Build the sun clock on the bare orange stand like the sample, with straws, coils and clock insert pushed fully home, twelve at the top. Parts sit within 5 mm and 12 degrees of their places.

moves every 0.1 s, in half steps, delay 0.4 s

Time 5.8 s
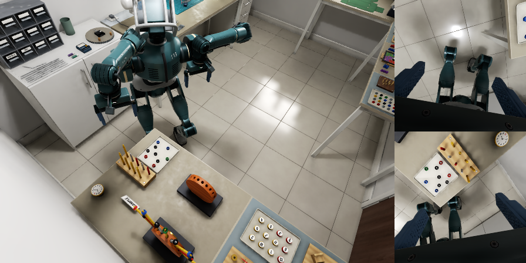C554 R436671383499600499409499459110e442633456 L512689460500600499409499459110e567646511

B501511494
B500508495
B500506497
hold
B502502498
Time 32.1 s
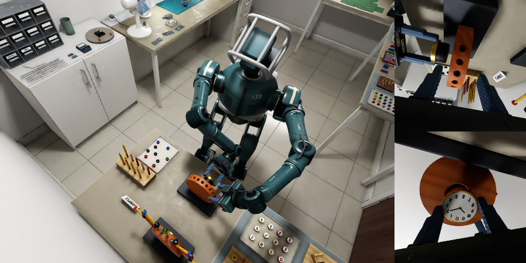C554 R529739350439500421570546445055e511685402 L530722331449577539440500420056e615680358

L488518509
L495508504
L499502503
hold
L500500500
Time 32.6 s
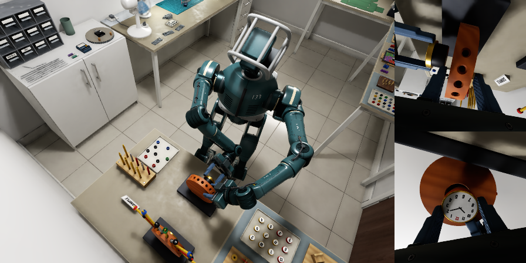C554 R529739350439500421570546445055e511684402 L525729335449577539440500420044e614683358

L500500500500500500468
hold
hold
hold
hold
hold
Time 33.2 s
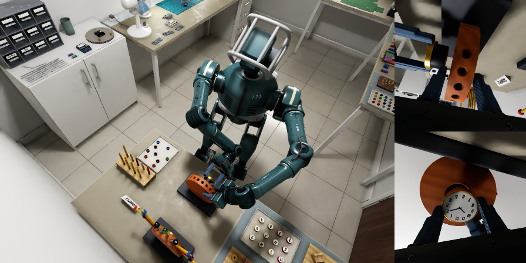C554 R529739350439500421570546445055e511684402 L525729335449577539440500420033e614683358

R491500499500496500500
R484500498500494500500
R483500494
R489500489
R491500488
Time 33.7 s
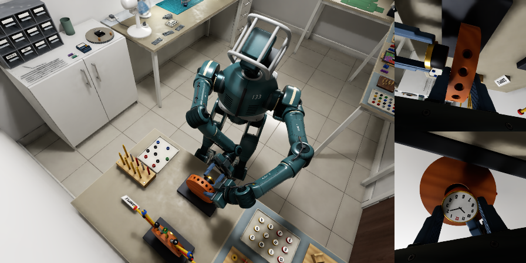C554 R529739350439500421570546446055e510684402 L525729335448577538441500419032e615683358

R489498487
R488498485
R484500480
R479500474 L501500502
R476500471 L502500506
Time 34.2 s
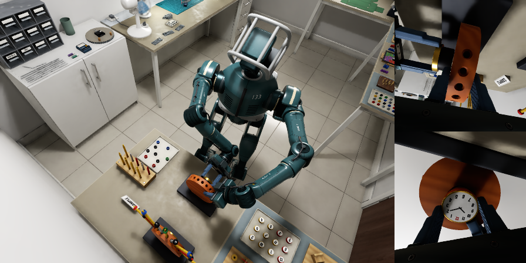C554 R526739348441500419571546447055e508683402 L525729335448577538441500419032e615683358

R473500470 L505500513
R471500468 L508500516
R474500471 L509500518
R478500476 L509502518
hold
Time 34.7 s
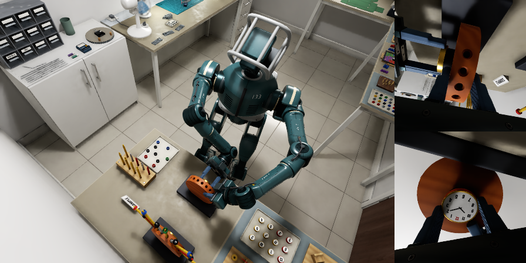C554 R524739345441500419572546448055e507683403 L525729334448577537442500419032e614683358

hold
hold
R488502490 L503502514
R492502497 L501502508
R496502501 L498502507
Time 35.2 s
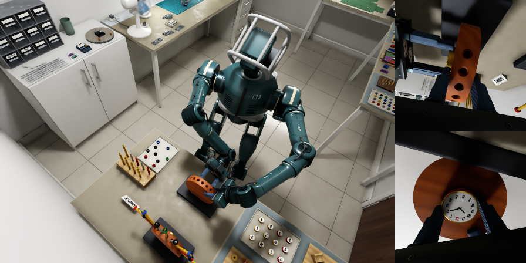C554 R522739343441500419572546448055e506683403 L525729334446577536442498418032e616683358

R500500506 L500502506
R503500507 L500500506
hold
R502500506
hold
R500500500500500500500
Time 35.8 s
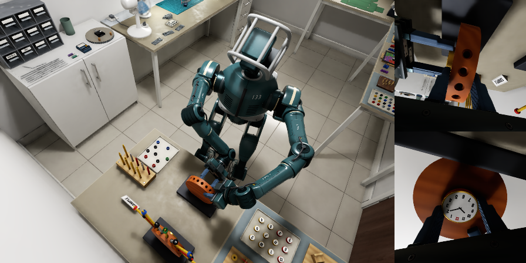C554 R522739343441500419572546448055e506683403 L525729334448577537441500419032e614683358

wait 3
R501500502500500500512 L500500504500504500516
hold
L501500502
hold
L502500499
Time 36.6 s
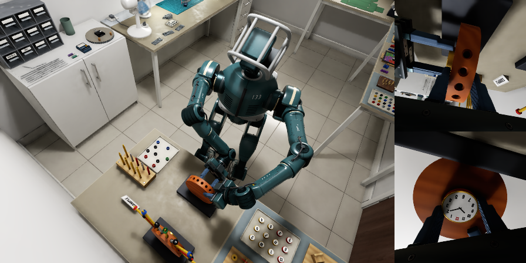C554 R522739343441500419572546448061e506683403 L525729334448577538441500420038e614683358

R506500510 L507492495
R516500524 L514480491
R521488537504498500500 L521466483
R517472545509496501500e505450507 L528456479
R501448549519492499500e487412522 L535448495495506498500
R488428552528488500500e447400542 L538448522490512495500
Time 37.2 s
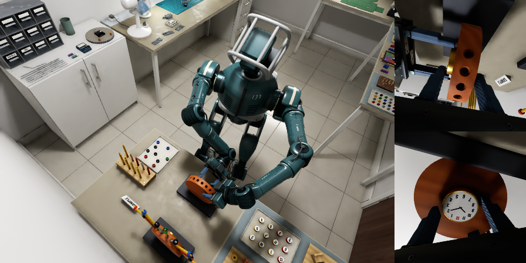C554 R523739345441500419572546448067e507683403 L525728334449577539440500420048e615683358

R478416555532484499500 L531460548482520492500
R475414557533484498500 L521478565479524491500
R468420557534484500500 L512494570477526491500
R456426558534484500500 L508506565477526491500
R440438557534484500500 L504516561477526490500
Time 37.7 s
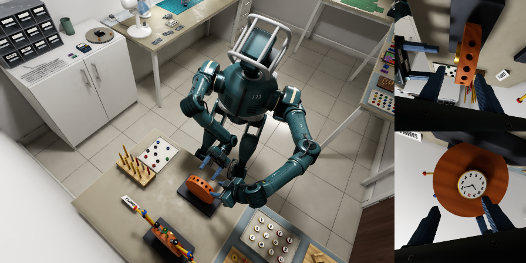C554 R524726357447513416575553461067e497662411 L534716334452580537435497424048e622674359

R427452556534484500500e396464660 L501522558479526489500e495474508
R417466553534486500500e405494665 L500526556479526491500e490474508
R410476551532486499500e406534662 L500530556477526491500
R409484552532486499500e408578651 L504530561477526491500
R409486554532484500500e427600633 L510526565479524491500
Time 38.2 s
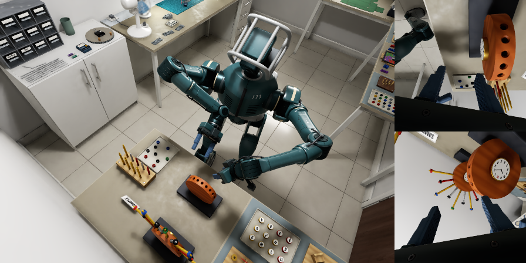C554 R512707372461540417579561492067e471644444 L536716352468590529419489443048e625667361

R417484557534484500500e449598612 L519522576479524491500
R424482559534484500500 L526516584479524491500
R438486556532484500500 L530512585482522492500
R451488551530484501500 L533510581485518493500
R470492533520490501500e495530519 L530508572487516494500
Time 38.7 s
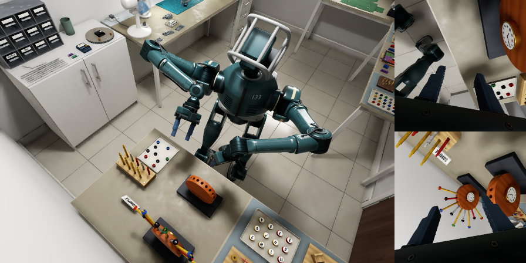C554 R488701386472563428579558521067e450662482 L537723369481597516407488466048e622660364

L524506557490512495500
R496502501 L515504535494508496500
hold
L501500502
L500498500500500500500
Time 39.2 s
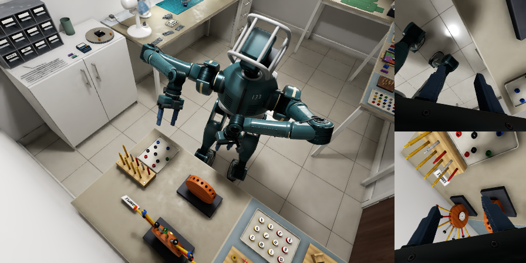C554 R475697398480578441575551543067e447673492 L544726390489599503402490485048e620653368

hold
B504499494
B511498482
L497502499 B520495467
B529493453
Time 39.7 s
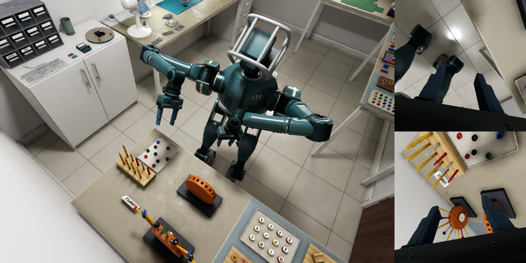C554 R475698398479579442575551542067e447673492 L546726393491600501401491488048e620652368

B537490441
B541489434
B543488429
R500500500 B544488427
B544488428
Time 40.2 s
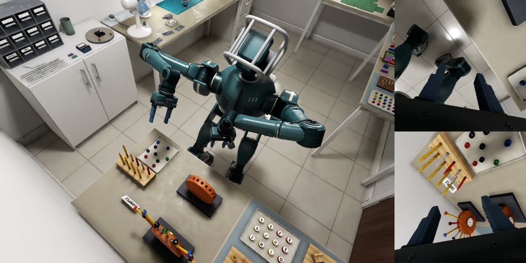C554 R459697403472578445580551532067e444673500 L528726389491600502400491501048e598652354

B541489433
B535491442
B528493454
B520495468
B511497482
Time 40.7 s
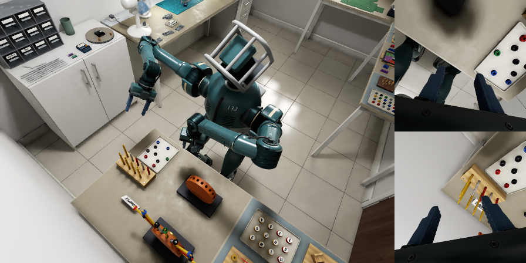C554 R433698417460579453585551512067e441673516 L497727386492600504404491525048e552652335

hold
hold
hold
hold
hold
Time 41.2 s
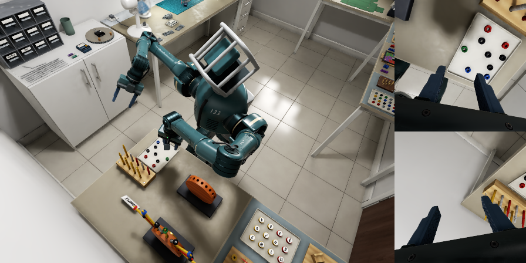C554 R420698427454579459586551501067e441673523 L479727389493600505408491537048e532652331

hold
R492506529510494494500 L475514490496508500481
R484514558519488488500 L447532480490516497479
R475520580527486486500 L425546473485522495500
R474522589528486485500 L417552468484524498500
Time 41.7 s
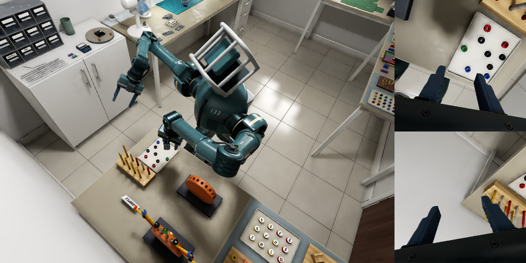C554 R420698427454579459586551501067e442673523 L480727389492600505407491537048e533652331

R478518581528484483500 L431558471487522499500
R482514565527486486500 L450564476491514499500e460534519
R490508536518492491500 L472558483496508500500
L488548490498502501500
R501500502 L496526495
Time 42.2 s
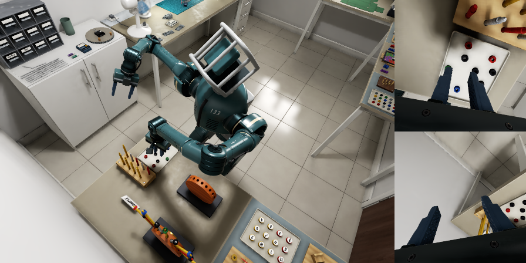C554 R414702446469591473590537522067e445683529 L463738381495600495416499554027e519661336

L500510500
hold
hold
L499514496
L497530493
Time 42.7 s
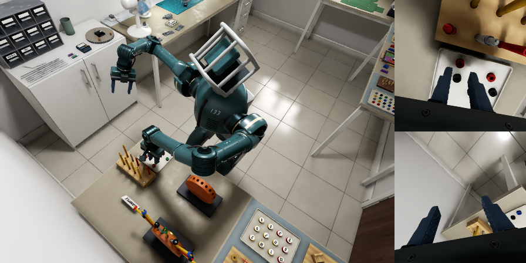C554 R413703451473594479590532528067e445683529 L459749379495600493417500556027e516666338

L498536494
L499534498
L499528498
L500522500500500500497
L500512500500500500497
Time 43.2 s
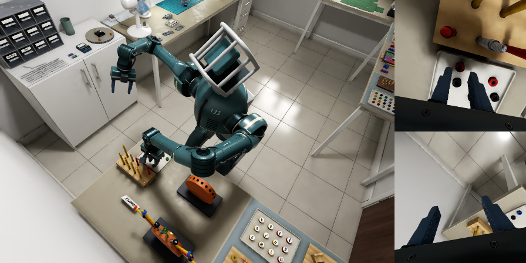C554 R413703451473594479590532528067e445683529 L459754378495600493417500556027e515669337

L500506500
hold
L500502500500500500489
hold
hold
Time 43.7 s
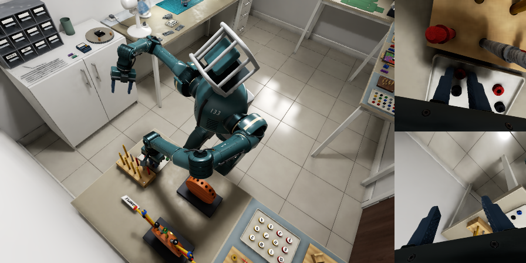C554 R413703451473594479590532528067e445683529 L459758378495600493417500556024e513672337

L500500500
L500500500500500500494
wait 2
L501470502
L501436504
L499408498e523450500
L494398490e526448501
L485394478
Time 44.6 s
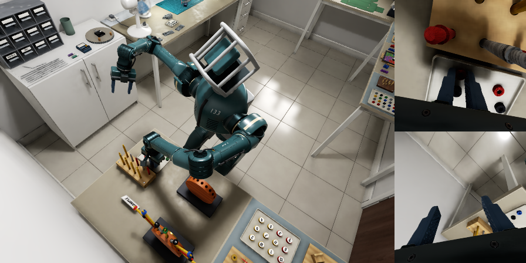C554 R413703451473594479590532528067e445683529 L459758378496600493417500556017e514671337

L479398467
L470408456
L464418445
L460428440
L461444444
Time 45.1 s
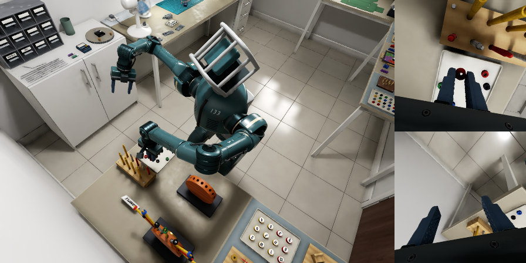C554 R413703451473594479590532528067e445683529 L456730374495600493417500556017e520659337

L472474459
L481496473
L491506486
hold
hold
